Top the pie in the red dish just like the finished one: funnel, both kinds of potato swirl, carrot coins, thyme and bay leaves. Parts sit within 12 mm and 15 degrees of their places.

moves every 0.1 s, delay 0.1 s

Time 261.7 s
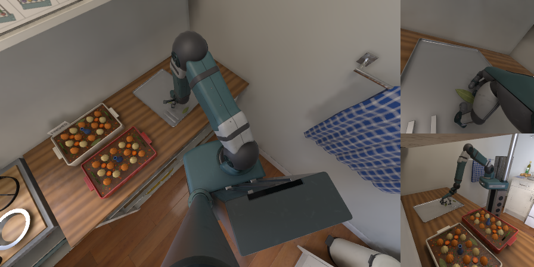C569 R450698383466594494482500598025t517519606i516574607m506544575e493567334

hold
Ri501496501
Rt500502501i501496501
Rt499497501i500496501
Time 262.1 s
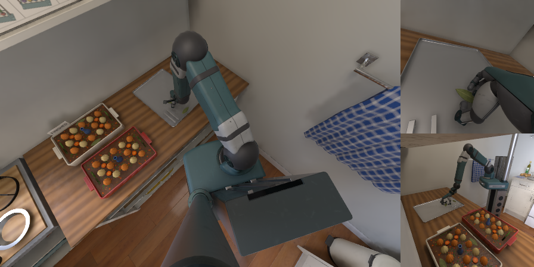C569 R450698383466594493482500598019t517522606i517568607m506543575e493567334

Ri500495500
Ri500495500
Ri501495500
Ri501495500
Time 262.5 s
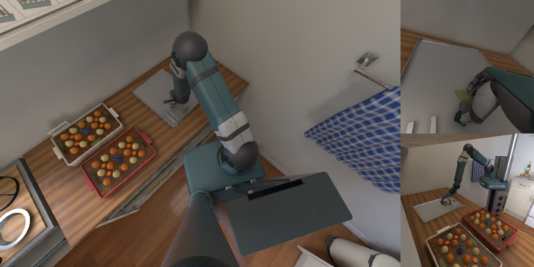C569 R450698383466594494482500598018t517520606i518563608m506543575e494567334

Ri500495500
Ri500495500
Ri500495500
Ri501495500
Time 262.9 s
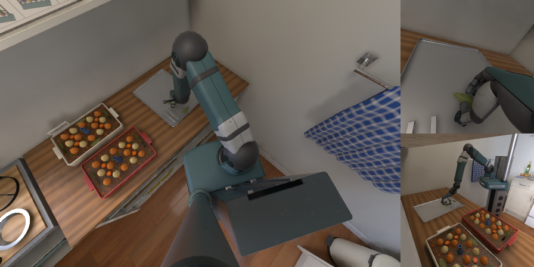C569 R450698383466594493482500598015t517520606i518557608m506543575e493567334

Rt500501500i500499499m500500499
Rm500500497
R501501499t500503500i500499499
R501497500m500500497
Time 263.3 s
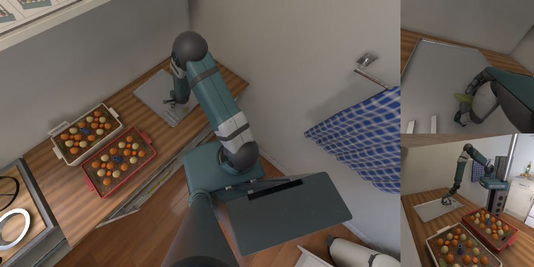C569 R450698383466594493482501598015t517520606i519557608m506544573e493567334

R500491501m500500497
R500486501
R500483500
R500482500
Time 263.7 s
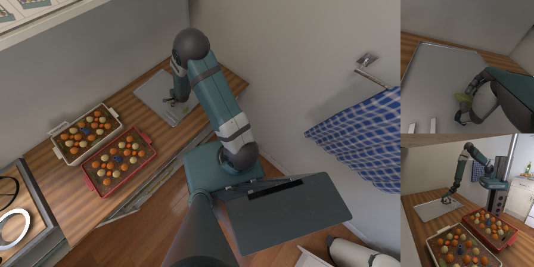C569 R450694383466594494482500598014t517521607i518557608m506544570e495564333

R500486499
R500493500500500500500
hold
R500500500
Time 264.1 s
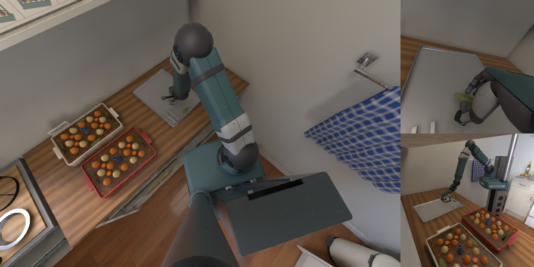C569 R450689383466594494482500598014t517521607i518557608m506544569e496560330

hold
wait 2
R500489500
R500476500
R499463499
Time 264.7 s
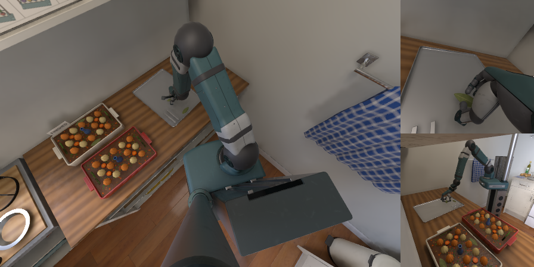C569 R451687383466594494482500598014t517521607i518557608m506544569e497558329

R496456496499499500500
R485460486498497500500
R474471475496494499500
R466484467496493499500
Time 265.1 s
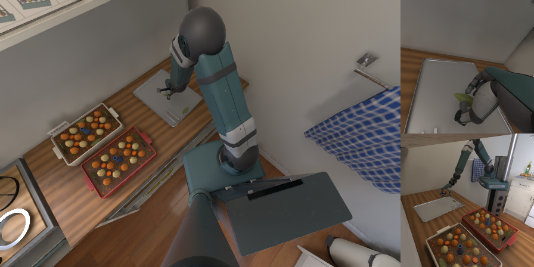C569 R448671380466594492480501598014t517521607i518557608m506544569e502547320

R462494463495492499500
R460499462495492499500
R459500462495492499500
R459500461495492499500
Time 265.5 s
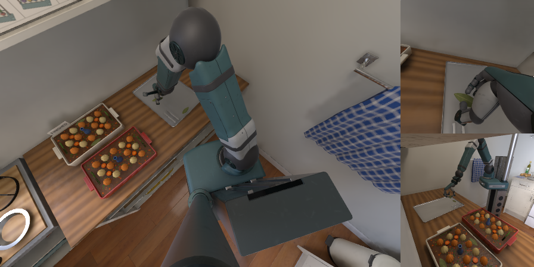C569 R433667365470594482470508595014t517521607i518557608m506544569e497545312

R460500460495492498500
R460500460496492498500
R460500460496492498500
R461500460496493498500
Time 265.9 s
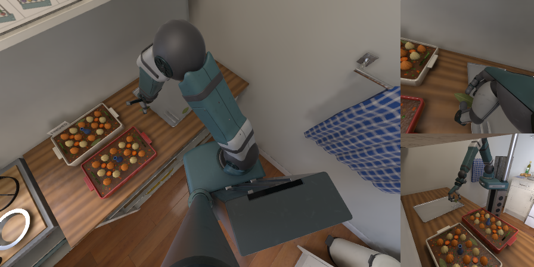C569 R417667349475593472459516590014t517521607i518557608m506544569e490546307

R460500460496493498500
R461500461496493497500
R461500461496493497500
R461500460496494498500
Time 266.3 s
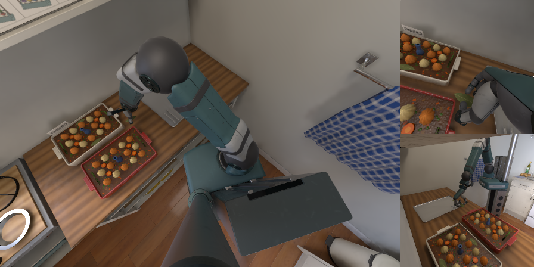C569 R400667332482592465450523584014t517521607i518557608m506544569e482550301

R461500460497494498500
R460500460497494497500
R461501461497495497500
R462506462497496497500
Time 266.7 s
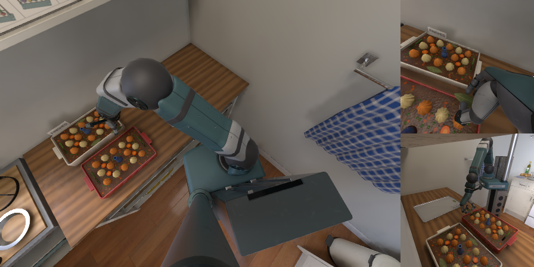C569 R384667315490591459444529577014t517521607i518557608m506544569e473556295

R466513465498496497500
R476524475498497498500
R487531486
R495530494
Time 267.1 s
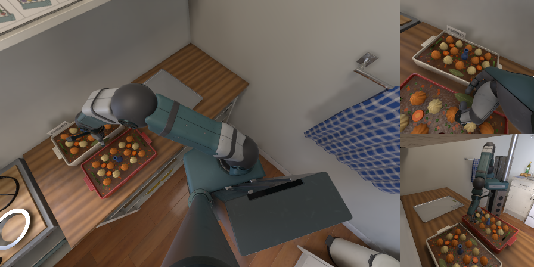C569 R370673302497589455441535573014t517521607i518557608m506544569e464567290

R499523498
R501517500
R501513501
R500507501
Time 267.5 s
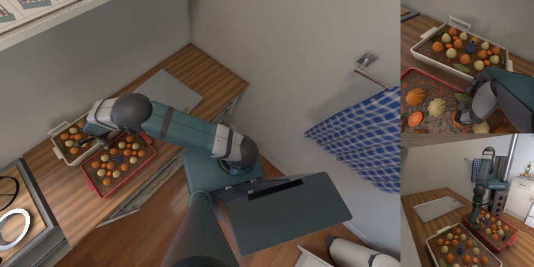C569 R369683300497589455441535573014t517521607i518557608m506544569e460574290

Rt499501499m500500499
Ri500499500
Rt500499500i500501500m500500501
Rt500496501i500503500m500500501
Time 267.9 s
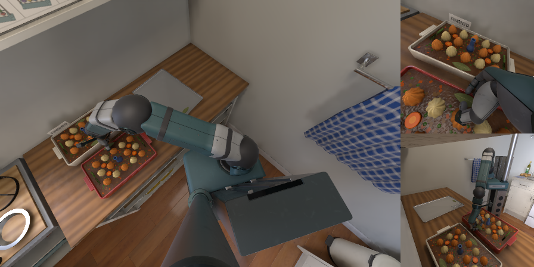C569 R369685300497589455441534573014t516521606i518557609m506544569e459575290

Rt498495501i499505500
Rt500498500i498512500m500500502
Rt501504499i499510499
Rt501507499m500500502
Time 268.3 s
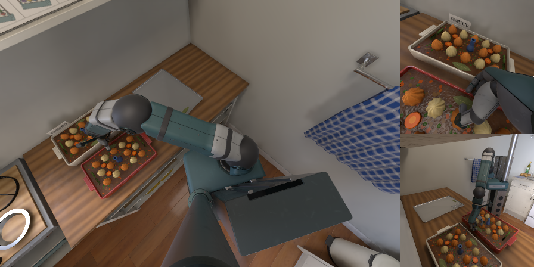C569 R369685300497589455441534573021t515517607i518563609m506544570e459575290

Rm500500503
hold
hold
R501489500
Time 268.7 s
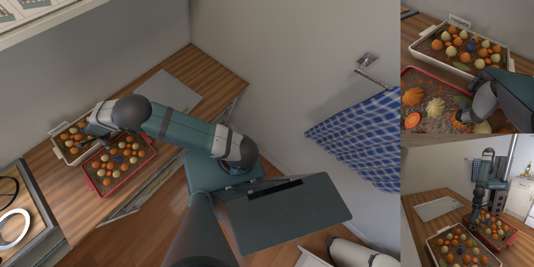C569 R369685300497589455441534573018t516524606i517570608m506543574e459575290

R502477500
R510467504501499499500
R519464509502498499500t500494500i499507500
R532473515502497498500t499487508i498516512
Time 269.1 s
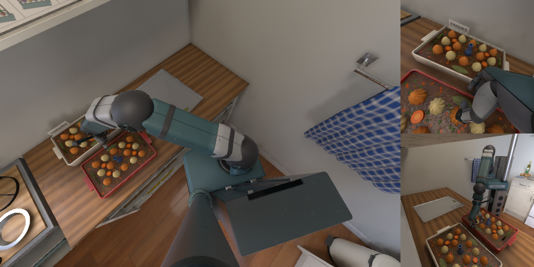C569 R371677301497589455441534573017t516524606i517570608m506543574e463569290

R542486520503497497500t499483516i498517518
R547495523503497497500t500484516
R547498523503497496500t501491509i500505505
R548500523503497496500t500496503i500502501
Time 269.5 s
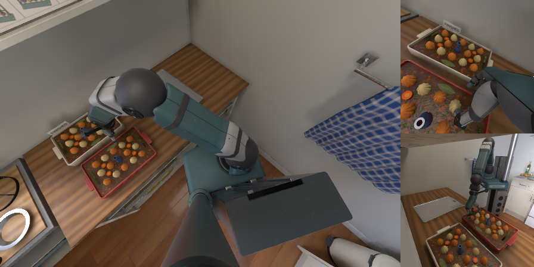C569 R387669309501591459439533572045t516507621i515589624m506543574e473556293

R548500523503497496500t500499501
R549500524503498496500t499499500
R548500524503498496500t499499500
R548500524502499496500
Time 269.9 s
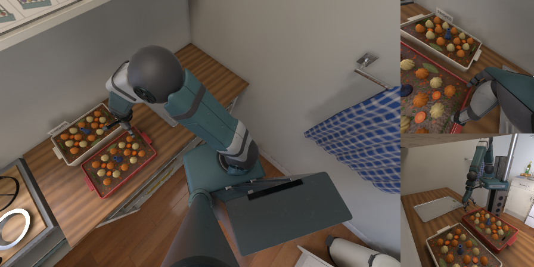C569 R408669318507593463437533571049t516503625i515591625m506543574e482548296

R548500524502499496500
R548500525502500496500
R548500525502500496500
R548500525502501496500
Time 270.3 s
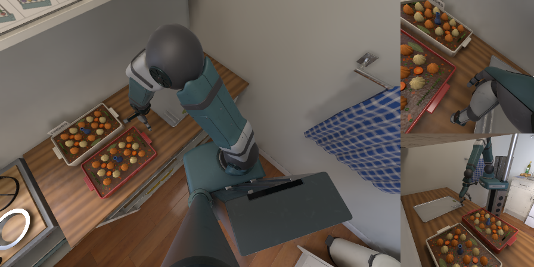C569 R428669328512593466438533571050t515502625i515591625m506543574e491543300

R549500525502501496500
R549500525501502496500
R549499526501503496500
R550500526501503496500
